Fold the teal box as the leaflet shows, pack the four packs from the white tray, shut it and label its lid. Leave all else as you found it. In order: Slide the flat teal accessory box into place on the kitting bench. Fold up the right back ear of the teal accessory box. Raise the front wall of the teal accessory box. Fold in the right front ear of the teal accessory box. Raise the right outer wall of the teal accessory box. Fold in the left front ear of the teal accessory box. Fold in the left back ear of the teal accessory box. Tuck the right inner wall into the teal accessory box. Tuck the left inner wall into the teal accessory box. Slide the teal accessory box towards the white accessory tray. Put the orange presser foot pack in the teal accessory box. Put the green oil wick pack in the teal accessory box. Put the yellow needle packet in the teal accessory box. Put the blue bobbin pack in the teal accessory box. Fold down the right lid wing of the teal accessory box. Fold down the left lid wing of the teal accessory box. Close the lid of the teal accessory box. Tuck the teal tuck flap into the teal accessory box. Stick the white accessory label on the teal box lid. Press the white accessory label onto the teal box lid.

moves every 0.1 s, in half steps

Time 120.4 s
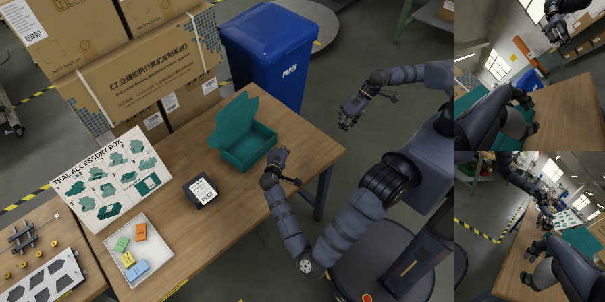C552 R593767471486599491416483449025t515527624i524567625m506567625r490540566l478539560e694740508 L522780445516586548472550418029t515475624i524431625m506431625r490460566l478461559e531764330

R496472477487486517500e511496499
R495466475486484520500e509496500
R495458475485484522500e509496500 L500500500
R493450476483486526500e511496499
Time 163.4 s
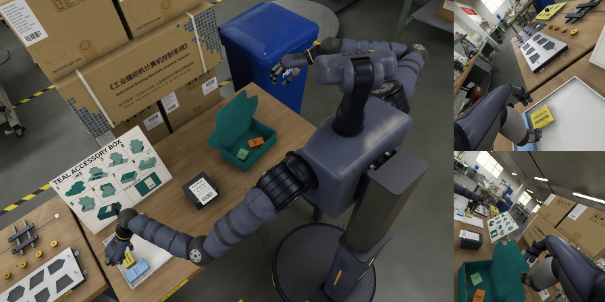C552 R524716495450587498413450497025t515527624i524567625m506567625r490540566l478539560e646705495 L355794359500600499578501562057t515489624i524418625m507417626r490460566l479461560e448740338

hold
hold
hold
L498524501t500496500i500501500m500502500
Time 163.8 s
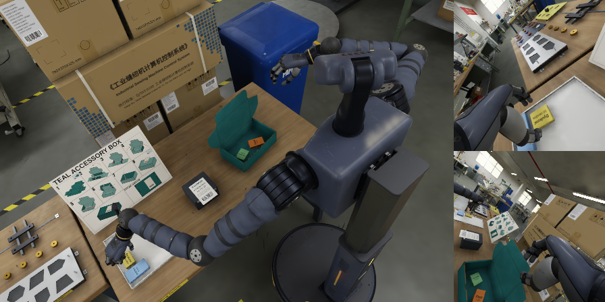C552 R524716495450587498413450497025t515527624i524567625m506567625r490540566l478539560e646705495 L355794359500600499578501562057t515489624i524418625m507417626r490460566l479461560e448740338

L499544503500502500500t500489499i500504500m500505499r500500498l500500498
L502546503t500495500i500502500m500502500r499500500l500500499
L501536502t500501500i500501500r500500501l501500500
L500532500r500500501l500500501
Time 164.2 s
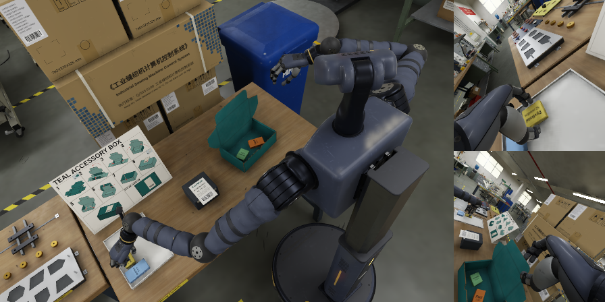C552 R524716495450587498413450497025t515527624i524567625m506567625r490540566l478539560e646705495 L356804360500600499579501562049t515484624i524420625m507420625r490460566l479461559e448742341

L500526500l500500501
L500516500t500502500
hold
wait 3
Lt500496501i500504500m500504500
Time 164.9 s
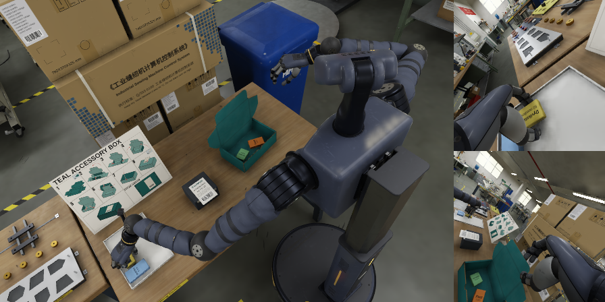C552 R524716495450587498413450497025t515527624i524567625m506567625r490540566l478539560e646705495 L355806360500600499579501562051t515486624i524420625m507420625r490460566l478461560e448743343

Lt500495500i500505500m500505500
Li500505500m500505500
Lt500495500i500505500m500505500
Lt500496500i500505500m500505500
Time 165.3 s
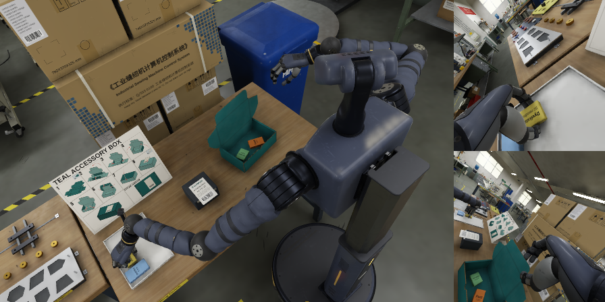C552 R524716495450587498413450497025t515527624i524567625m506567625r490540566l478539560e646705495 L356806360500600499579501562043t515483624i524425626m507426625r490460566l478461560e448743343

Lt500501500i500505500m500502500
Lt500496499i500501499m500501499
Lt501491499i500502499m500503499r500500498l501499498
Lt501486498i499504499m500504498r500500497
Lr500500497l501500497
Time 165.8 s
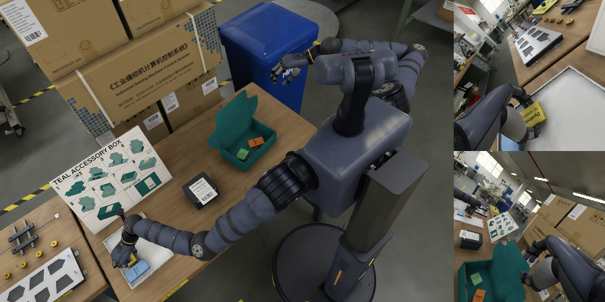C552 R524716495450587498413450497025t515527624i524567625m506567625r490540566l478539560e646705495 L356806360500600499579500562040t515482624i524427625m507427625r490460564l479460558e448743343

L500502500500500500500i499506499m499506498r500500497l501500497
Lm499506499r500500497
Lr500500497l500500498
Lr500500497l500500498
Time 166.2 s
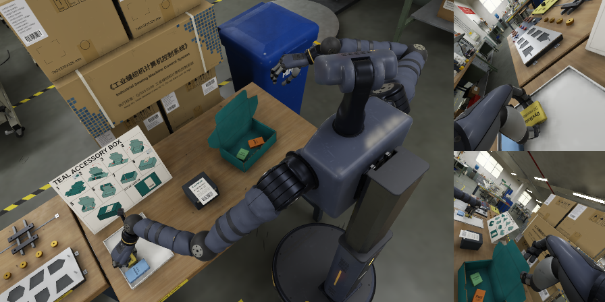C552 R524716495450587498413450497025t515527624i524567625m506567625r490540566l478539560e646705495 L356806360500600499579500562039t515482624i523427625m506427625r490460561l479460555e448743343

L500498500
L500478500r500499497l500499498
L500454500
L508434507500504500500
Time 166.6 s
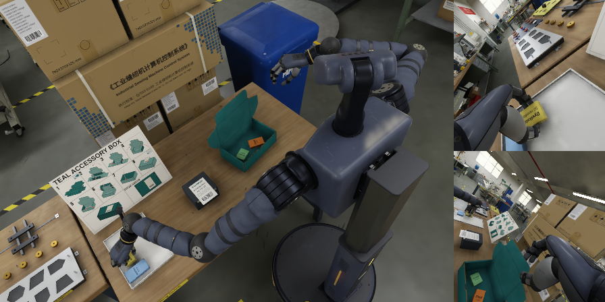C552 R524716495450587498413450497025t515527624i524567625m506567625r490540566l478539560e646705495 L356802360500600499579500562039t515482624i523427625m506427625r490459558l479460553e448742341

L523426517500510500500r499499499l500499499
L549442537500516500500e514496453
L573464555500520500500e523504455
L585478564499524498500t500488498r500499499l500499499
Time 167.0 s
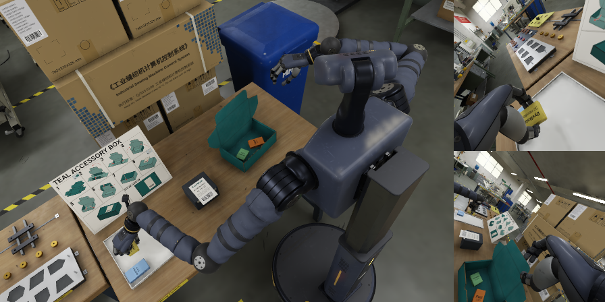C552 R524716495450587498413450497025t515527624i524567625m506567625r490540566l478539560e646705495 L365789367499600499585501553039t515482624i523427625m506427625r490458557l478459552e452742331

L587482568501526497500
L588486569501526497500
L588486569502526499500
L587488568502528499500e516510488
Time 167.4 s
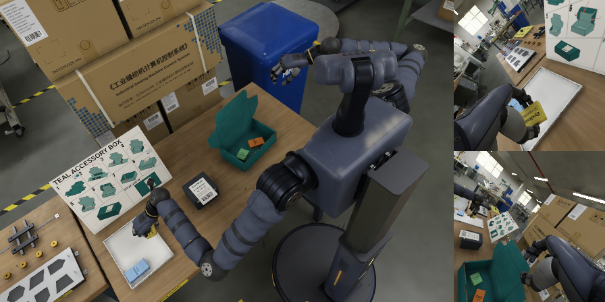C552 R524716495450587498413450497025t515527624i524567625m506567625r490540566l478539560e646705495 L384786382499600499593501536039t514482624i523427625m506427625r490458556l478458551e457745327

L587490568500528500500e511508496
L587490568499526498500e509512504
L588490569501526497500e509514511
L586490570502528499500e507516517
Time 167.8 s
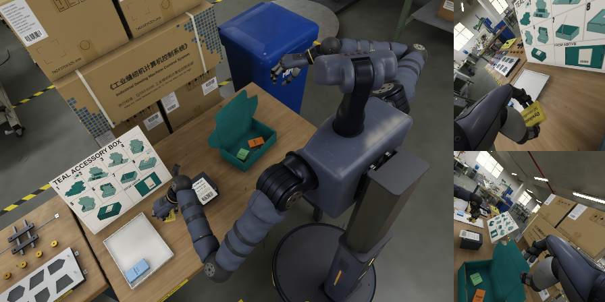C552 R524716495450587498413450497025t515527624i524567625m506567625r490540566l478539560e646705495 L403783397500600499599501516039t514482624i523427625m506427625r490458556l478458551e459747327

L586492570500528500500e506518522
L586494570499526498500e503520530
L584492570502526499500
L583494572502526499500
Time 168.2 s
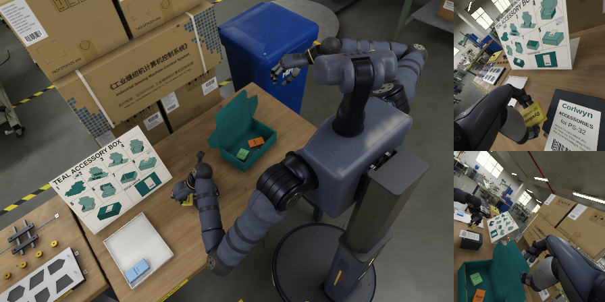C552 R524715495450587499413450497025t515527624i524567625m506567625r490540566l478539560e646705495 L422782412499600499600501496039t514482624i523427625m506427625r490458556l478458551e461751334

L583494572500528500500
L583494572499528498500
L581496573501526497500
L580498576502526499500e510520561
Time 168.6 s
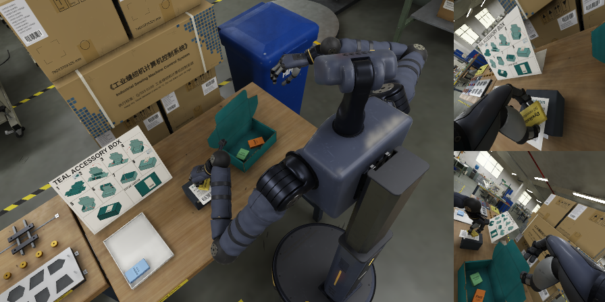C552 R524716495450587499413450497025t515527624i524567625m506567625r490540566l478539560e646705495 L440781429500600499597500475039t514482624i523427625m506427625r490458556l478458551e463757346

L580500576500528500500e511516563
L579500577500528500500e515516567
L575500579502526499500e517516571
L573502580502526499500e518512572
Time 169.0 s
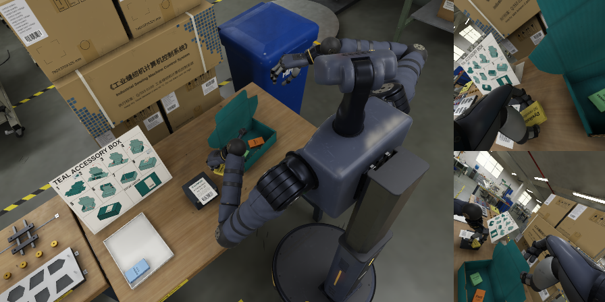C552 R524716495450587499413450497025t515527624i524567625m506567625r490540566l478539560e646705495 L457781446499600499590501456039t514482624i523427625m506427625r490458556l478458551e466761360

L571502584500526500500e521508573
L566504587500526500500e522502575
L563508591502526499500
L554514594502526499500
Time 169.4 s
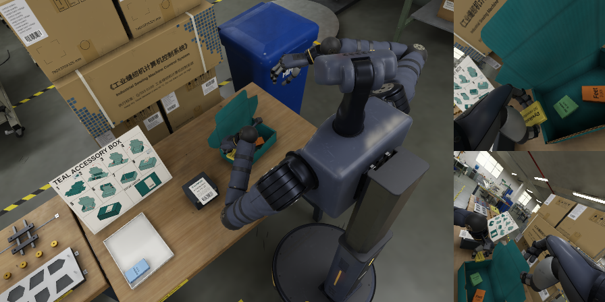C552 R524716495450587499413450497025t515527624i524567625m506567625r490540566l478539560e646705495 L471782465499600499580500439039t514482624i523427625m506427625r490458556l478458551e470762377

L542518589500524500500
L523514556502514499500
L506506519
hold
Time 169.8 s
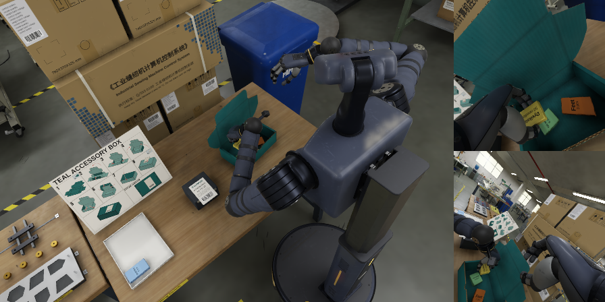C552 R524716495450587498413450498025t515527624i524567625m506567625r490540566l478539560e646705495 L477784478499600500572501431039t514482624i523427625m506427625r490458556l478458551e474761386

hold
hold
hold
hold
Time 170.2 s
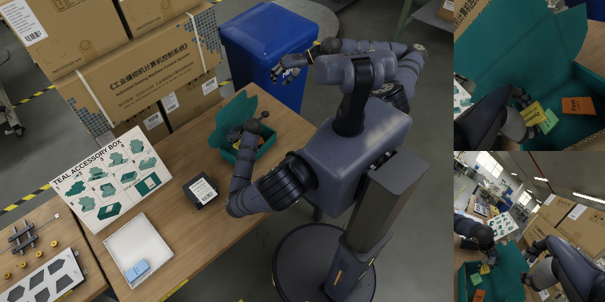C552 R524716495450587498413450497025t515527624i524567625m506567625r490540566l478539560e646705495 L477784478499600500572501431039t514482624i523427625m506427625r490458556l478458551e474761386

L499498498
hold
hold
hold
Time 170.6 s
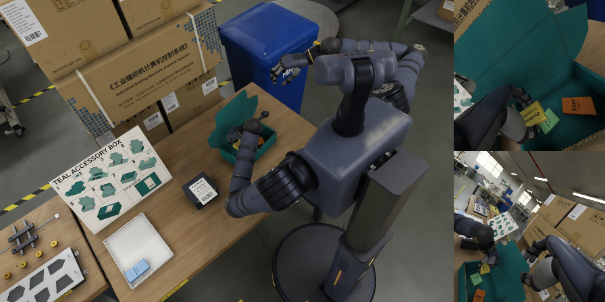C552 R524716495450587498413450497025t515527624i524567625m506567625r490540566l478539560e646705495 L477784478499600500572501431039t514482624i523427625m506427625r490458556l478458551e474761386

L502536499
L502568499
L499574498e506510483
L499562498
